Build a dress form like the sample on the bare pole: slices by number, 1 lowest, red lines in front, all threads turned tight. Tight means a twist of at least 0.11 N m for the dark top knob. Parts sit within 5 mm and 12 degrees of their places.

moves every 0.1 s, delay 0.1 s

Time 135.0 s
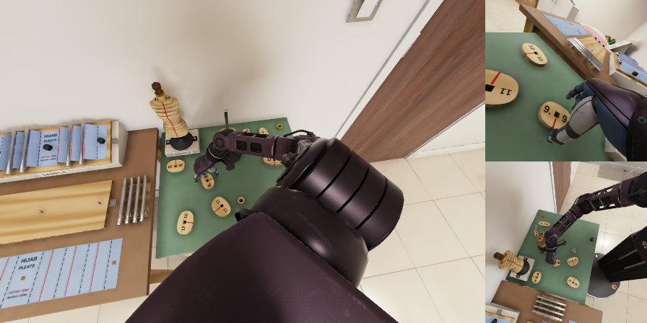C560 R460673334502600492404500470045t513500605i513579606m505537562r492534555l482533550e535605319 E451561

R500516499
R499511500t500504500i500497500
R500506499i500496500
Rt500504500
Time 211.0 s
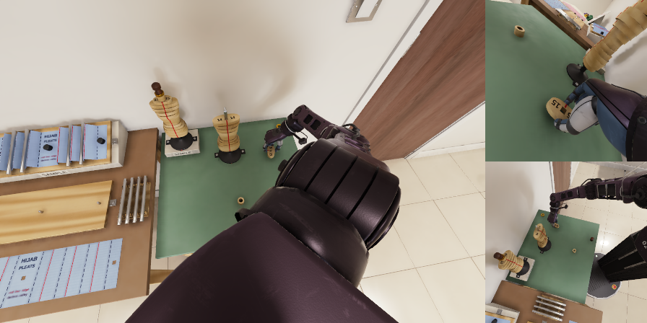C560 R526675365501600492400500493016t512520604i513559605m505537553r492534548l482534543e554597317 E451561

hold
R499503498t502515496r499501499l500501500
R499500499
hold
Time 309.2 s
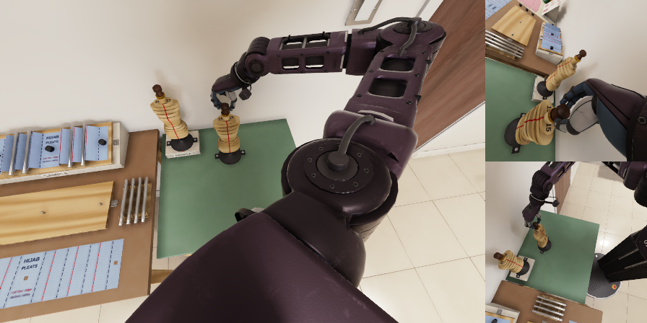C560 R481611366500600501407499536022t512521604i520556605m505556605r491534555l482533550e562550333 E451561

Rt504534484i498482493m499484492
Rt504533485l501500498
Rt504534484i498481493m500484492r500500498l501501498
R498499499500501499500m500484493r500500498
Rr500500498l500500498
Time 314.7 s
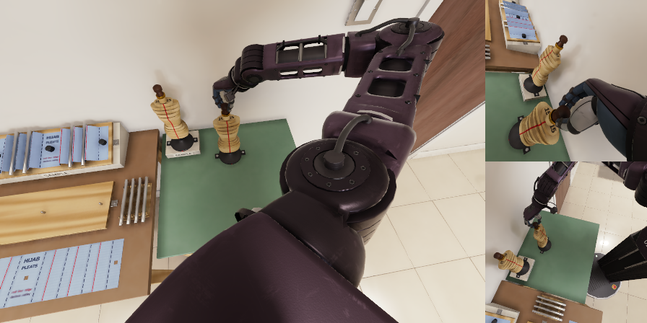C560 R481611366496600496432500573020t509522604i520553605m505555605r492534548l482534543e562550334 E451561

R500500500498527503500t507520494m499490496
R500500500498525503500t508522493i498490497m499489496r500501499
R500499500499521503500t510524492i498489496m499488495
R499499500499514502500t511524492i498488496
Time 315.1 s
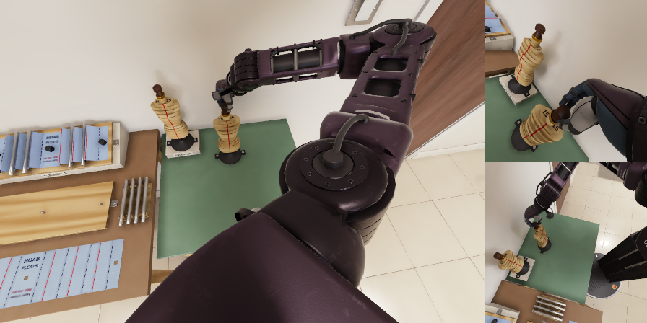C560 R481611367491600496458500591018t507522604i520554605m505554605r492535547l482535542e560551335 E451561

Rt512523492m500490496r500501500
R498499499500503500500
hold
Rt513522493i498489496m499491496
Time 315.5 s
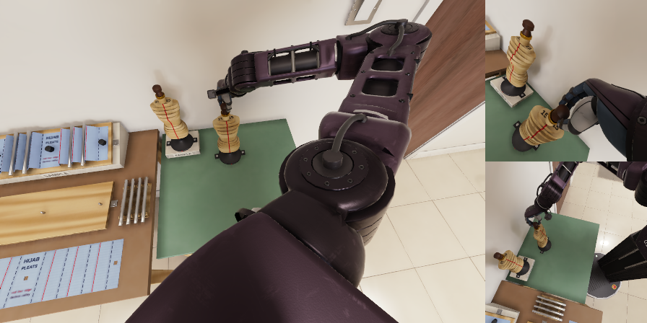C560 R481611367490599496464500593018t507523604i520553605m505553605r492536547l482535542e559551335 E451561

Rt511516495i498491497m499493497
R498500499500498500500t504506499i499497499m500498499
R497500499500496500500t500499500i500501500m501501500
R498500498500495499500t500497500i500503500m501503500
R498499498500494499500t500496500i500505500m500505500
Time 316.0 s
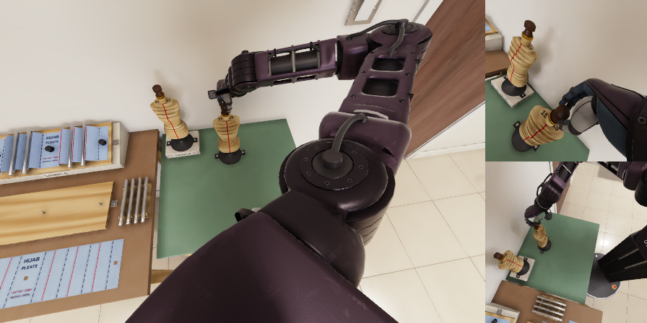C560 R481611367491599496461500592022t506520604i520555605m505555605r492536547l482535542e559551335 E451561

R498500498501487498500t504494500i500509500m500508500r500498502l500499503
R498500499502479497500t505496500i500506500m500508500r500499502
R499500498502470496500t505498501m500504501r500498506l501498505
R500499498503464496500m500501500r500499504l500499502
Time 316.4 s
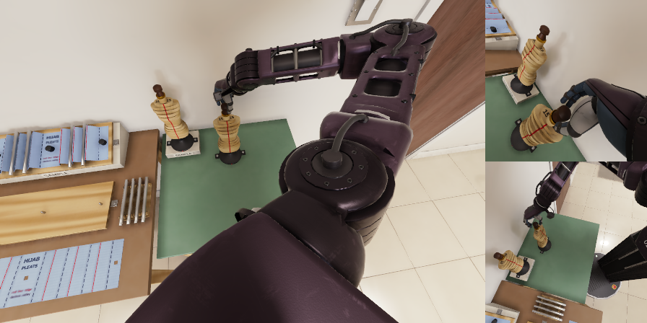C560 R481611366495600496440500580035t511515604i520562605m505563605r492535550l482534545e561550334 E451561

R500499498504462497500t502501500l501498503
R499500498504464498500t501501500r500500502
R499500498504470498500l501499502
R499499498503478499500r500500502
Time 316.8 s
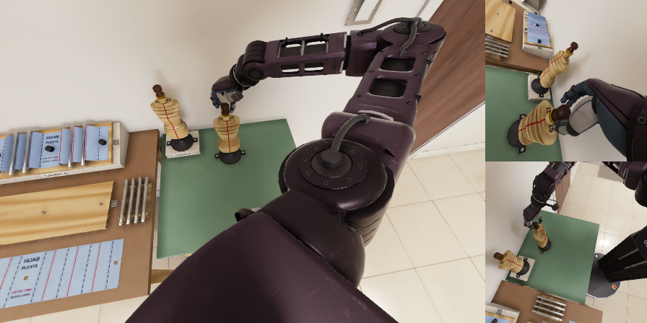C560 R481611366500600500411500545034t512516604i520562605m505563605r492534553l482532548e562550333 E451561

R499499499502487499500r500500502
Rl500501501
hold
hold
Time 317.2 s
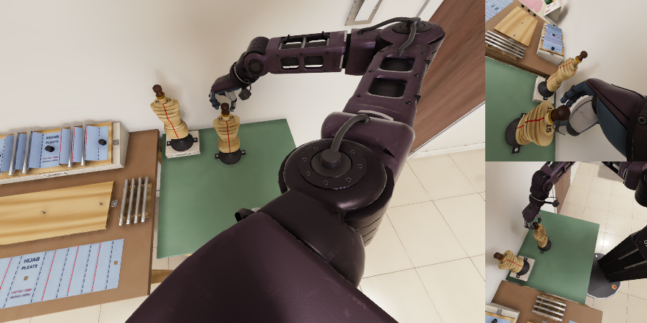C560 R481611366500600501406500534034t512516605i520562605m505563605r492534555l482533550e562550334 E451561

Rt500505500i500495500m500495500
Rm500490500
Rt500505500i500494500m500493500
Rt500504500i499494500m500495500
Rt500505499i499497499m500498499
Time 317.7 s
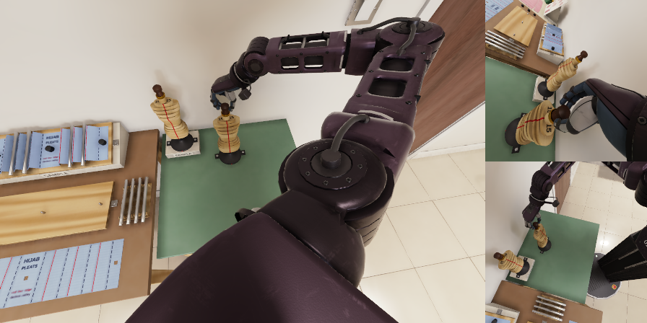C560 R481611366500600501406500534024t512520605i520557605m505556605r492534555l482533550e562550334 E451561

Rt501517495i499493498m499492497r500500498l500500499
Rt503527490i498489496m499487494l500500498
Rt503525491r500500497
Rt503525491i498488496m500486494l501500498
Rt503526490i499487496m500485494r500500498l501501498
R499499499500501500500t503529488i498486495m500484493r500500498
R499500499500502500500t502525491i499489497m499487495r500500498l500500498
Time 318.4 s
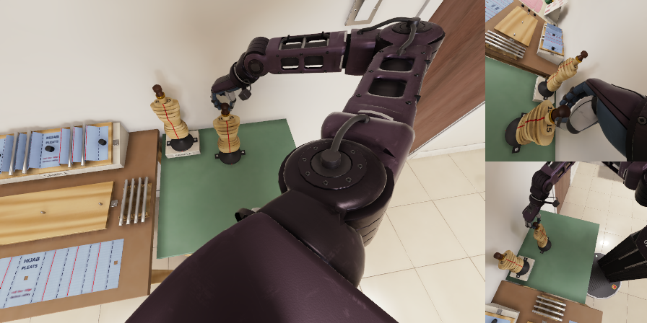C560 R481611366500600501406500534019t513523604i520554605m505555605r492534552l483533547e562550334 E451561

R499500499500502500500t502524491i498490497r500500498l500500498
R499500499500502500500t502523492m499488495r500500498
R499500499500503500500t503522492i498491497r500500498l500500498
R499500500499507500500t503520493i499492497m500489495r500501498l500501498
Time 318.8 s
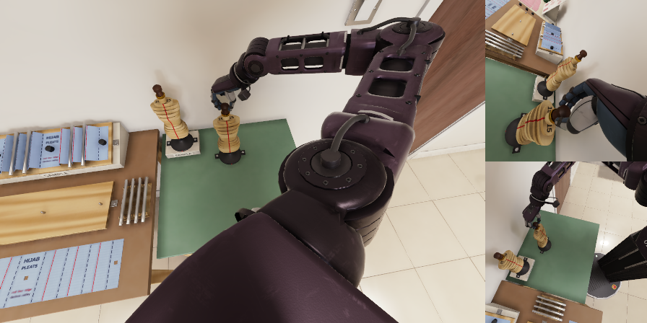C560 R481611366500600501407500537019t512522604i520554605m505555605r492534550l482534545e562550334 E451561

R499500500498513501500m500489496
R499499500498519501500t503522492i499491497m500488495
R500499500497524502500t505526491i498490497m499486495r499501499l500501500
R500499501497526502500t507529488i498489496m499484493
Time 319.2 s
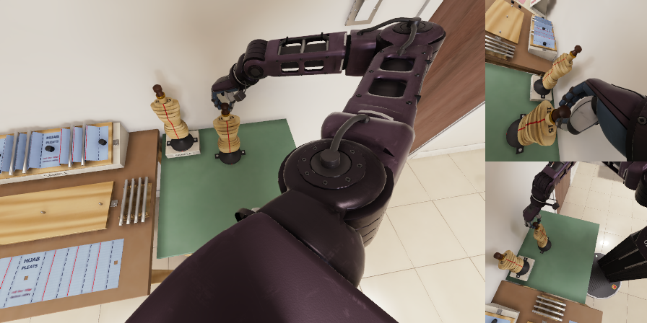C560 R481611366499600499415500553019t509522604i521553605m506556605r492535548l482534543e562550334 E451561

R500499501497527502500
R499499501498523502500t509527489r500501499
R499499501499518502500t511526490i497490497
R499499501499511501500
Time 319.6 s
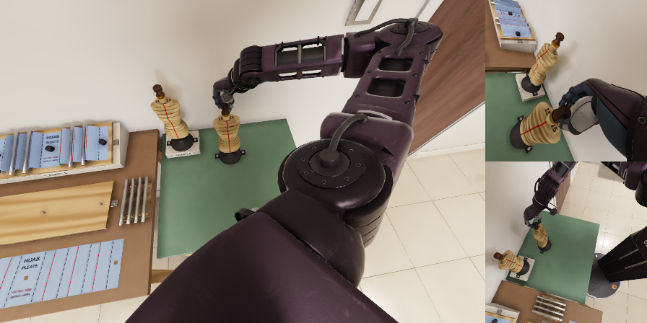C560 R481611366496600496436500577018t506523604i521552604m507556605r491536547l482535543e561550334 E451561

Rt513524491i497492497m498486493
Rt513523492i498493497m498486494
Rt514522493m498487495
Rt513522493i498493498m499488495
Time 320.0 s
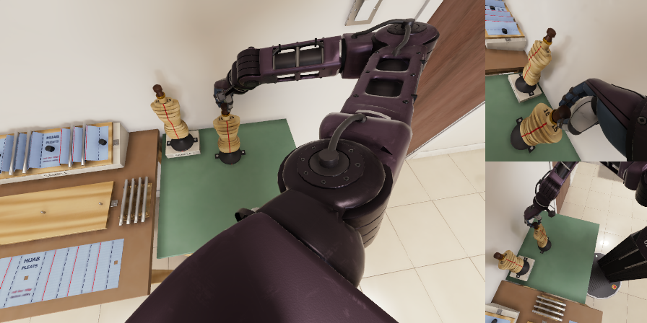C560 R481611366495600496441500581019t508522604i520553605m506555605r492536547l482535543e561550334 E451561

Rt506511497i499496499m499494498
R498499498t497500500i500499500m501501500
R498498498t496498499i500501499m501503500
Rt497497500i500503500m501505500
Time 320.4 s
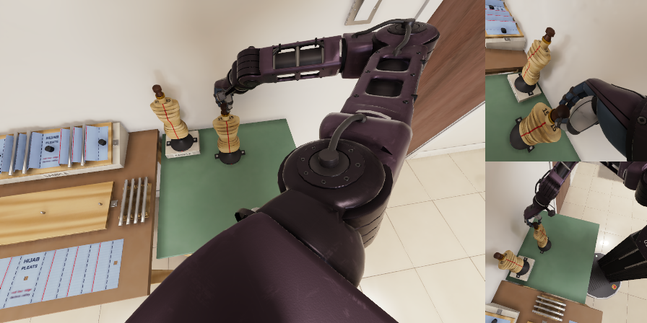C560 R481611366495600496441500581022t510520604i520554605m505555605r492536547l482535543e561550334 E451561

Rt500491500i500510500m500511500r500500501l500500501
Rt503485500i500516501m500515500r500497503l500500503
R500496499t504489500m499512500r500498505l500499503
R500489500t503494500m499506500r500499503l501498505
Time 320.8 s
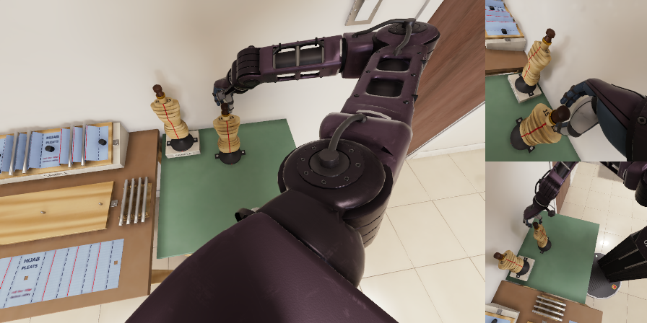C560 R481610366495600496441500581045t510510604i520566605m506568605r492534549l482535545e561550334 E451561

R505480503t502500500r500500502l501498503
R513472508r500501503
R525473508l500499502
R536480503r500501503
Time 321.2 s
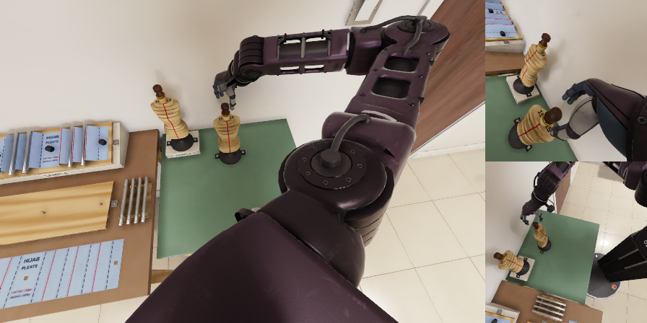C560 R484602368495600496441500581051t512507604i520571606m505571605r492534553l482533548e565547331 E451561

R544489491r500500502
R548495477
R548500466r500499501e536479454
R545504462e533480451
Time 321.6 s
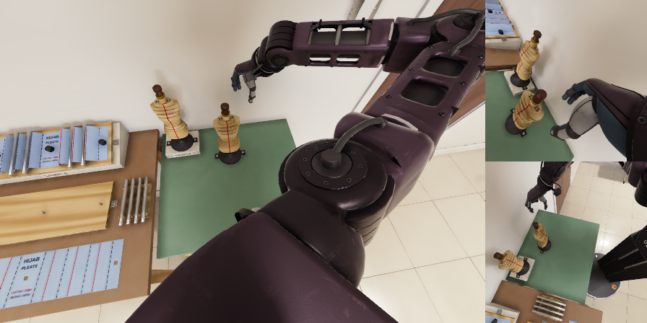C560 R500599364495600496441500581051t512508604i520571606m505571605r492534555l482532550e578539317 E451561

R537506466e526484456
R527506474
R515503485
R506502493
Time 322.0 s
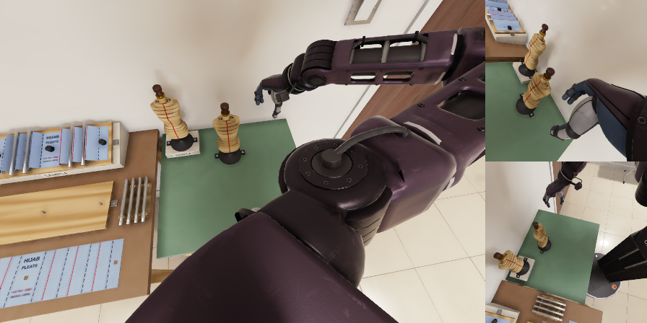C560 R514600353494600496441500581051t512508604i520571606m505571605r492534555l482532550e586535303 E451561

hold
hold
hold
hold
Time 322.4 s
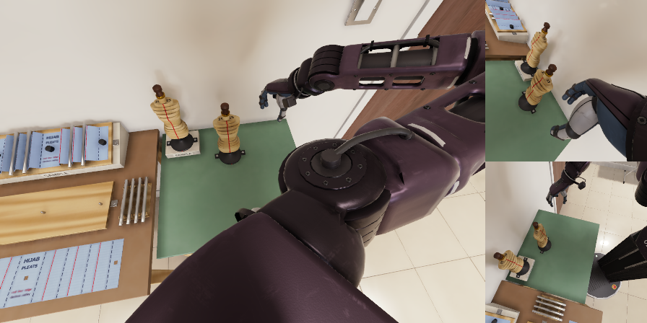C560 R515601351495600496441500581051t512508604i520571606m505571605r492534555l482532550e586534303 E451561

hold
R498500501
hold
hold
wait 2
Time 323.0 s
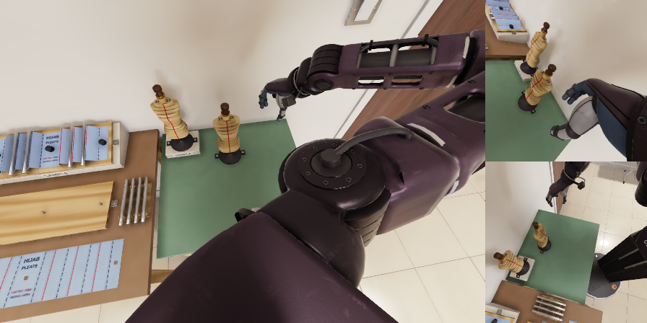C560 R515601352495600496441500581051t512508604i520571606m505571605r492534555l482532550e586534303 E451561

hold
hold
hold
hold
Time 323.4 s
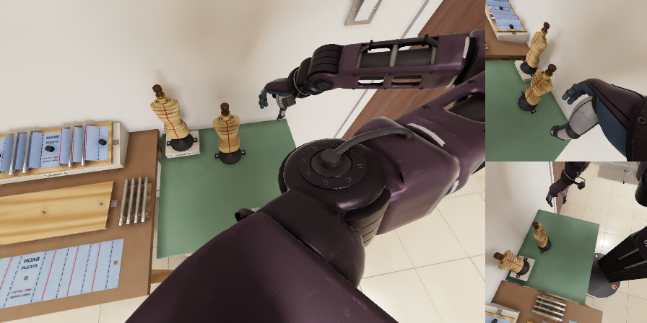C560 R515601352495600496441500581051t512508604i520571606m505571605r492534555l482532550e586534303 E451561

hold
hold
hold
hold
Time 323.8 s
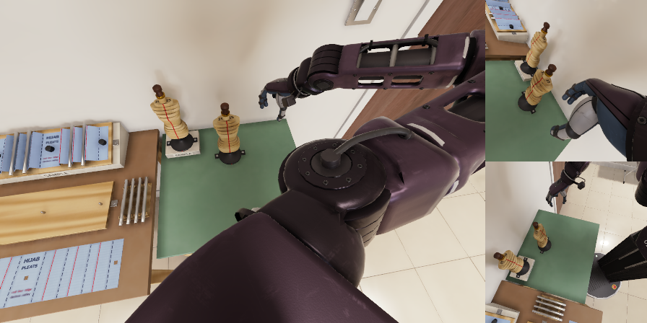C560 R515601352495600496441500581051t512508604i520571606m505571605r492534555l482532550e586534303 E451561

done
